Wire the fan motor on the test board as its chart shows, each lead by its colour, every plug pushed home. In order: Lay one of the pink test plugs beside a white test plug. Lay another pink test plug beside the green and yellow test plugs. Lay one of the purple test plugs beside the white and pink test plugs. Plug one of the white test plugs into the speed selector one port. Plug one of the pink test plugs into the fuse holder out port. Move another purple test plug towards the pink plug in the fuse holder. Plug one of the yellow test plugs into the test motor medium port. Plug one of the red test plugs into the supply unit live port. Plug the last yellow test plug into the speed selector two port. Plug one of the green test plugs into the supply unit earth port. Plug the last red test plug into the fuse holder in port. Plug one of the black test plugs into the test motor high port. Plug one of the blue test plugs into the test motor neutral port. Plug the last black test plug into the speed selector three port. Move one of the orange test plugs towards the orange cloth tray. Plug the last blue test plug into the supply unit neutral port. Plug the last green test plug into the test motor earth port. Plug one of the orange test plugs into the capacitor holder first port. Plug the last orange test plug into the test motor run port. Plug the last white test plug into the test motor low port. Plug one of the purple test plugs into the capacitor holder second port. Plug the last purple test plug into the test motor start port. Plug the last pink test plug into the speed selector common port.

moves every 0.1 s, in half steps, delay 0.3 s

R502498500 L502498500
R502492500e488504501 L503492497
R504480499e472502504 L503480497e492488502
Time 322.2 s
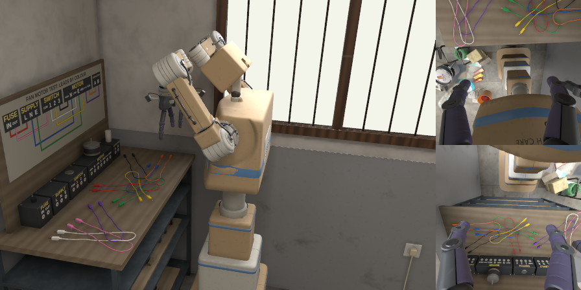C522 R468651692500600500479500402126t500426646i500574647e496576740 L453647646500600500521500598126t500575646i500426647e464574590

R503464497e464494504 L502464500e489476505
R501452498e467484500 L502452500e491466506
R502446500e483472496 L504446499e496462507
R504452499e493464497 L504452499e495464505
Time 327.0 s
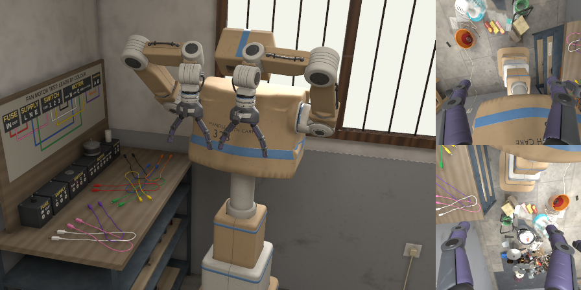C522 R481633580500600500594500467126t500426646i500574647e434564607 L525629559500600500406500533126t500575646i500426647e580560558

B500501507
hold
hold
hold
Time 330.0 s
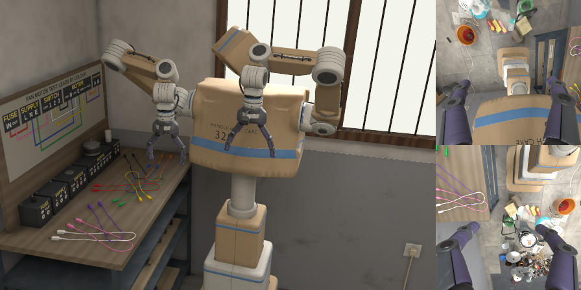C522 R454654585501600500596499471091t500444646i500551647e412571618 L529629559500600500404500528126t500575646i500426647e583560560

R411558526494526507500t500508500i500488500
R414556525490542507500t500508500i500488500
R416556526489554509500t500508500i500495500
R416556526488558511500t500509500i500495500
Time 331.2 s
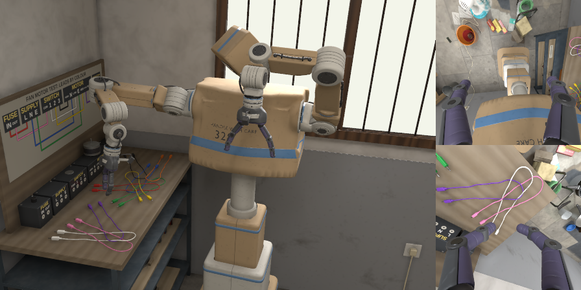C522 R396695601479598493532500405033t500473645i500522645e391610650 L529629559500600500404500528126t500575646i500426647e584560560

R411554520499560518500e497516468
R413556519501560517500e499518454
R416558517502558515500e502524442 Le494500505
R419560514502552515500e505534439
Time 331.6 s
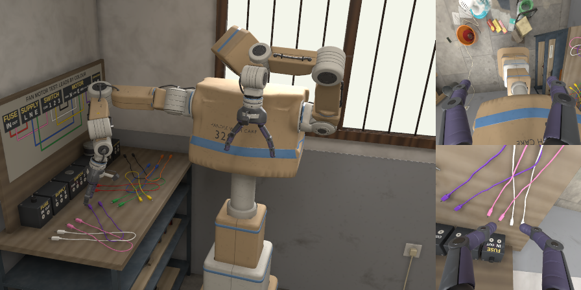C522 R377708606468594505488501401039t500472646i500527647e390615647 L529629559500600500404500528126t500575646i500426647e584560560

R445556509501534511500e508540450
R472548504500516506500e507536469
R491528502
hold
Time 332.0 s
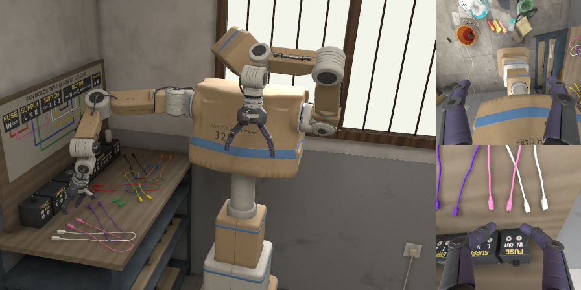C522 R360722610464591520453501412039t500472646i500528647e391622635 L529629559500600500404500528126t500575646i500426647e584560560

hold
R502496499
R502500499t500505500i500495500
R504516499498502499500
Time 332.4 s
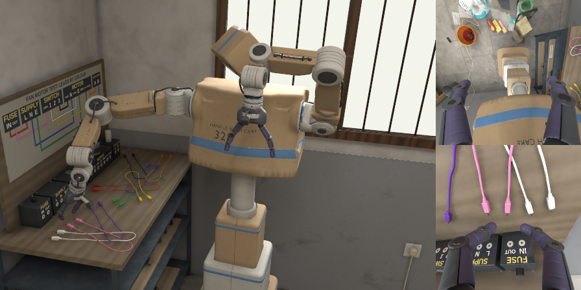C522 R359726610463590521451500413039t500472646i500528647e391624634 L529629559500600500404500528126t500575646i500426647e584560560

R506532500t500505500i500495500
R506540500t500504499i500495499
R506536500t500512496i500482494
R504520499t500504499i500493498
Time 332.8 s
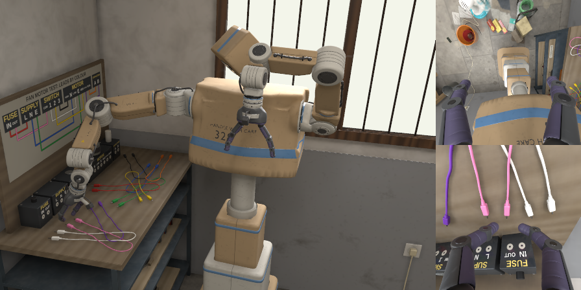C522 R359730610463591521451500413030t500477646i500523647e392626632 L529629559500600500404500528126t500575646i500426647e584560560

R504504501t500497501i500503501
Ri500509503
hold
hold
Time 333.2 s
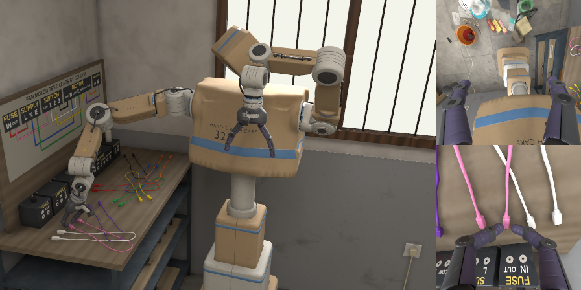C522 R359736610463591521451500413016t500482645i500515644e393630629 L529629559500600500404500528126t500575646i500426647e584560560

hold
R504494501
R504492501
R504492501
hold
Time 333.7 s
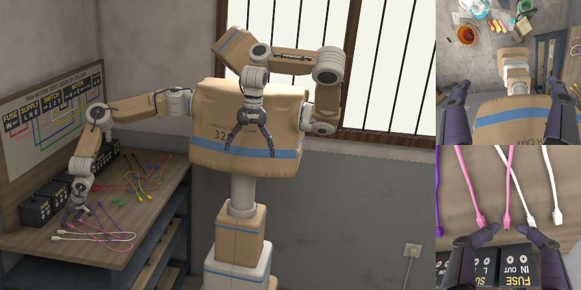C522 R360735610463591520451500413026t500478646i500521646e393630630 L529629559500600500404500528126t500575646i500426647e584560560

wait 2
R501500502
R501504504
R503506505
R503506503
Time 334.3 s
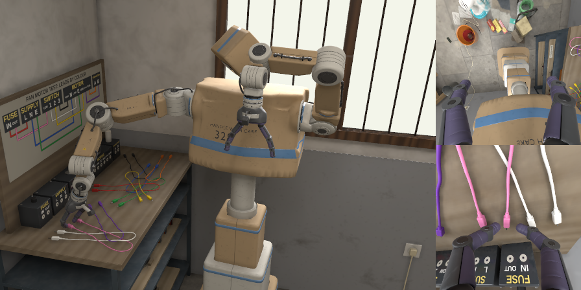C522 R360735610463591520451500413026t500478646i500521646e393629630 L529629559500600500404500528126t500575646i500426647e584560560

R502508501
R502508501
R503506503
R504496501
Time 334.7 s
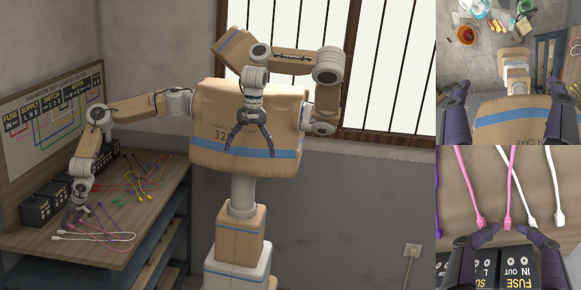C522 R360737610463591521451500413026t500478646i500521646e393631629 L529629559500600500404500528126t500575646i500426647e584560560

Rt500502500i500496499
Rt500506498i500490497
Rt500509497i500486495
Rt500508498
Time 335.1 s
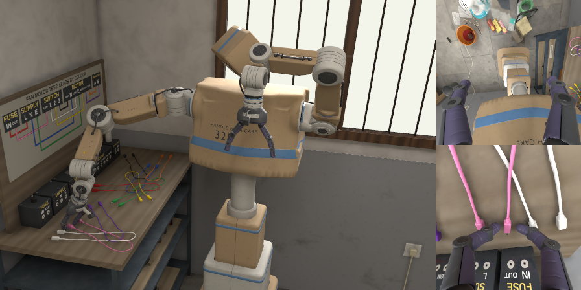C522 R360738610463591521451500413026t500478646i500521646e394631629 L529629559500600500404500528126t500575646i500426647e584560560

Ri500494498
Rt500504499i500495499
Rt500509497i500488496
R502498501501500502500t500510496i500485494
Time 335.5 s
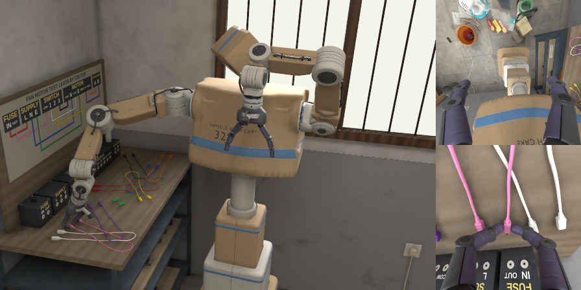C522 R360738610463591521451500413009t500486644i500511643e394631629 L529629559500600500404500528126t500575646i500426647e584560560

Rt500511496
Rt500512495i500483493
hold
Rt500513495
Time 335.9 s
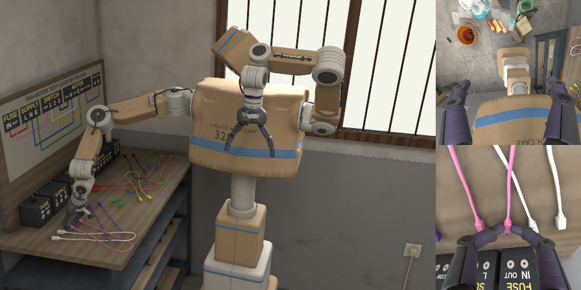C522 R359738610463590521451500413007t500486644i500510643e394632628 L529629559500600500404500528126t500575646i500426647e584560560

Ri500483492
Rt500515494i500481491
Rt500518491i500476487
Rt500521489i500472483
Rt500524487i500468480
Rt500527484i500464475
Rt500529482i500461472
R502480499
R502454494
R503428484500494500500t500524487i500467479
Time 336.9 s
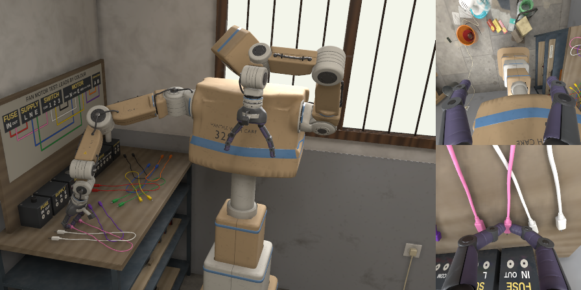C522 R359738610463590521451500413005t500488644i500509644e394632628 L529629559500600500404500528126t500575646i500426647e584560560

R503406470500484500500t500518491i500474486
R502408449500478500500t500520490i500472484
R503424426500474500500t500523487i500468479
R503462411500474500500t500526485i500464475
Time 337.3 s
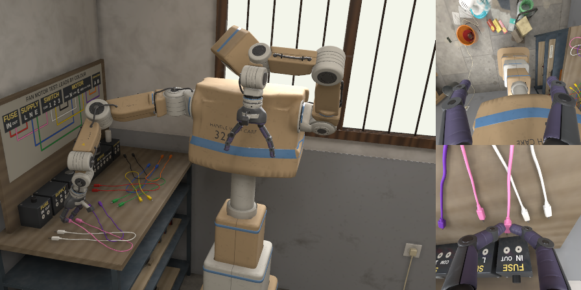C522 R359724606462590518456500410006t500488644i500510644e392624632 L529629559500600500404500528126t500575646i500426647e584560560

R502508407500474500500t500529482i500461471e521508419
R500550419502474501500t500526485i500464475
R501578438500474500500t500521488i500470481
R504584464498482499500t500522487i500468478
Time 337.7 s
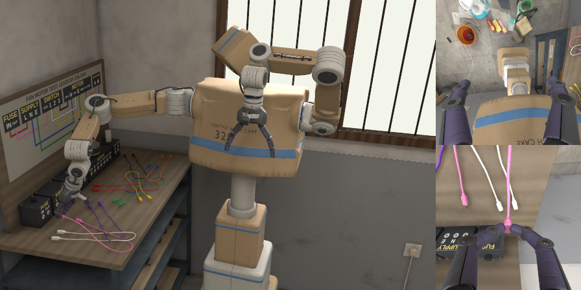C522 R359717587459591511474500403005t500488644i500509644e394622623 L529629559500600500404500528126t500575646i500426647e584560561

R503572482t500520488i500463472
R504548495t500520488i500461470
R504526501
R506510502t500518489i500465474
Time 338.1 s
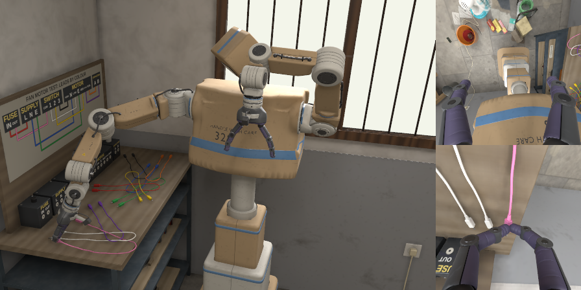C522 R359734577459591506487500401000t500495640i500508645e400633611 L529629559500600500404500528126t500575646i500426647e584561561

Rt500520488i500464473
Rt500521486i500463470
hold
R502498501500500500500
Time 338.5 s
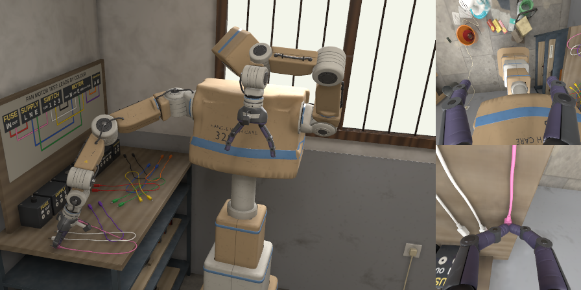C522 R359737577458590505487500401000t500494641i500508644e401635610 L529629559500600500404500528126t500575646i500426647e583561561

hold
hold
hold
hold
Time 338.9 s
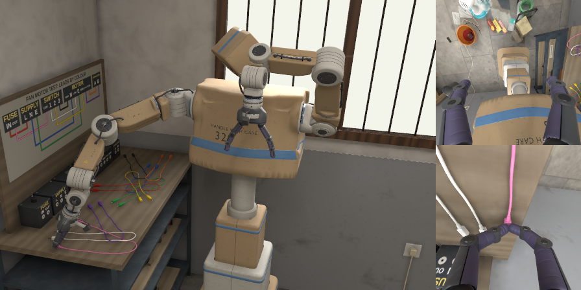C522 R359737576458591505487500401000t500494641i500507644e401635610 L528629559500600500404500528126t500575646i500426647e583561561

R503496503
hold
hold
hold
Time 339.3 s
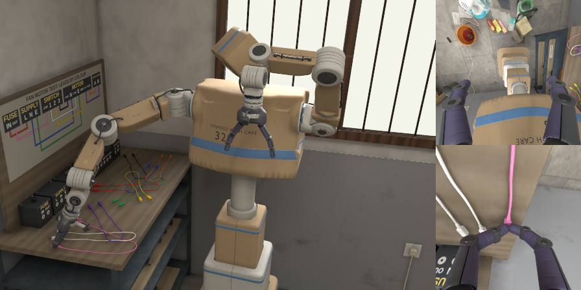C522 R359737576458591505487500401000t500494641i500507644e401635610 L529629559500600500404500528126t500575646i500426647e584561561

hold
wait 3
R503502503t500521487i500464472
R505506504t500512493i500474482
R505506504502498499500t500494501i500499497
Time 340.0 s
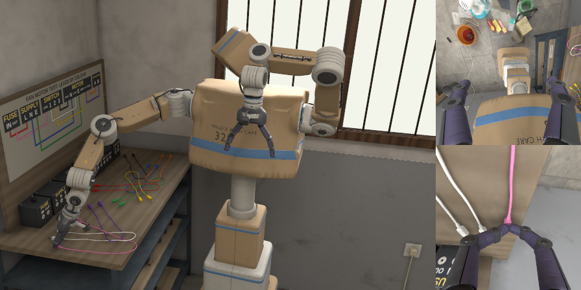C522 R359737576458591505487500401000t500494641i500507644e401635610 L529629559500600500404500528126t500575646i500426647e584561561

R505502504t500480504i500518502
R503480505t500478504i500524504
R504454509498502499500t500478505i500522505
R507438535499506496500t500491502i500510502
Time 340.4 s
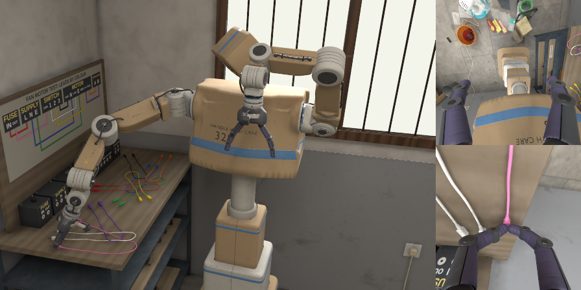C522 R359737576458591506487501401004t500488642i500509642e402635610 L529629559500600500404500528126t500575646i500426647e583561561

R509436563498512491500t500500501i500502500
R511456586498518487500t500503500
R513476599497520482500
R512486603497522482500
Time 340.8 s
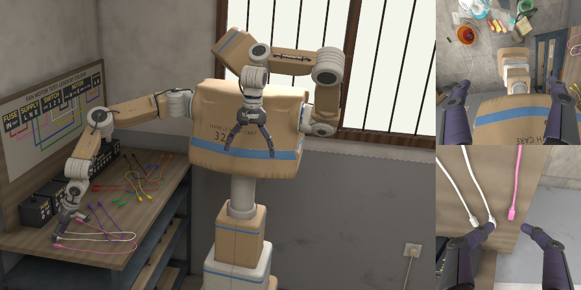C522 R360726583462592507483500401044t500469647i500529647e395627620 L529629559500600500404500528126t500575646i500426647e584561561

R512490603497522482500
R512492601495522482500
R514498596494522484500
R511514572495516488500
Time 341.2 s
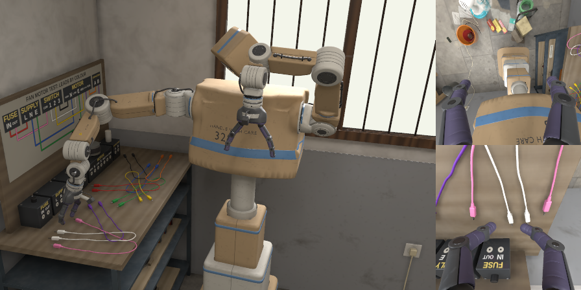C522 R362723606475596509467500405041t500471646i500528646e390623642 L529629559500600500404500528126t500575646i500426647e584561561

R506526543498508493500
R503518518
R503504505
hold
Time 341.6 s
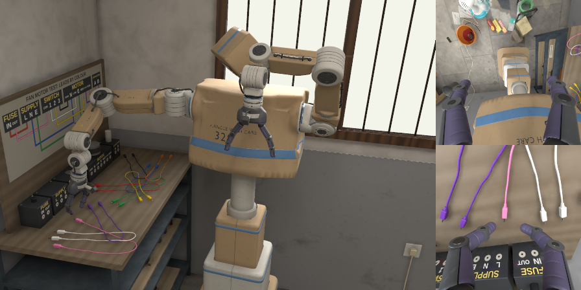C522 R364726621485599508457500410041t500471646i500528646e391623654 L529629559500600500404500528126t500575646i500426647e584561561

hold
hold
hold
R502514499499502502500t500506499i500495500
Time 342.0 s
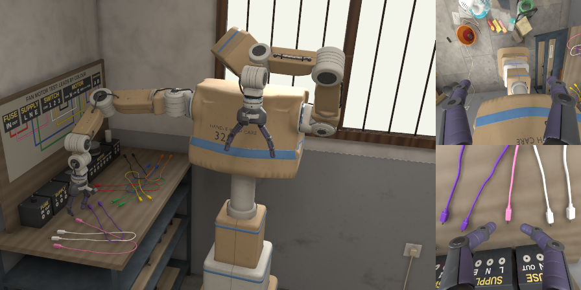C522 R364727622485599508456501410041t500471646i500528646e391623654 L529629559500600500404500528126t500575646i500426647e584561561

R504530499499504502500
R504536499t500506500
R504534501500502500500t500504500i500495500e499510473
R504528501t500504500i500495500e500510473
